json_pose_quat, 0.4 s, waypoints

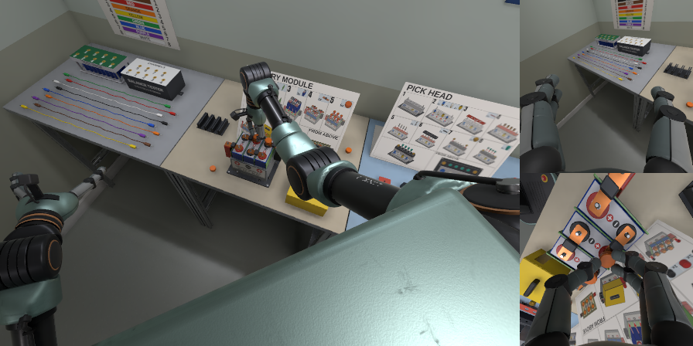R 618 -227 163, -1 0 -100, 100 -1 -1, 13, tips 0 -16 145, 12 15 146, -12 14 146. L 530 283 348, 93 4 -37, -5 -97 -25, 126, tips 0 75 145, 12 -74 147, -12 -74 147. Base. Camera 116 -26 801, 47 -20 -86, -39 -92 0
{"right": {"position": [0.618, -0.227, 0.163], "rotation": [0.001, -0.711, -0.703, 0.004], "gripper": 0.013, "thumb": [0.000, -0.016, 0.145], "index": [0.012, 0.015, 0.146], "middle": [-0.012, 0.014, 0.146]}, "left": {"position": [0.530, 0.283, 0.348], "rotation": [0.090, -0.822, 0.094, -0.555], "gripper": 0.126, "thumb": [0.000, 0.075, 0.145], "index": [0.012, -0.074, 0.147], "middle": [-0.012, -0.074, 0.147]}, "base": [0.000, 0.000, 0.000]}

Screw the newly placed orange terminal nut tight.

{"right": {"position": [0.619, -0.225, 0.162], "rotation": [-0.001, -0.952, -0.307, 0.002], "gripper": 0.000, "thumb": [0.000, -0.008, 0.142], "index": [0.012, 0.007, 0.144], "middle": [-0.012, 0.007, 0.144]}}
